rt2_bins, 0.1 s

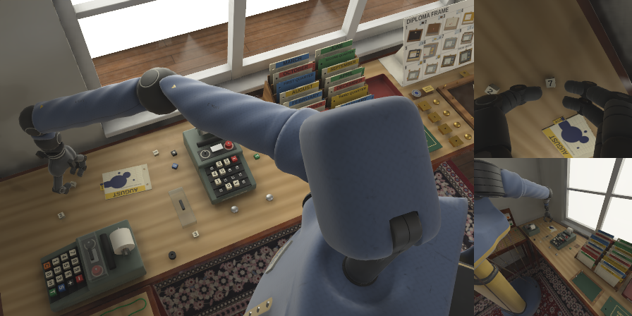R 966 -216 34, 0 0 -100, 15 -99 0, 35, tips 0 -30 158, 15 28 160, -15 28 160. Base. Camera 140 209 1357, 21 -50 -84, -90 -44 3

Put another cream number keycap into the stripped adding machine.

0 127 129 123 128 128 128 213 128 130 128 128 126 128 128 126 128 128 128 128
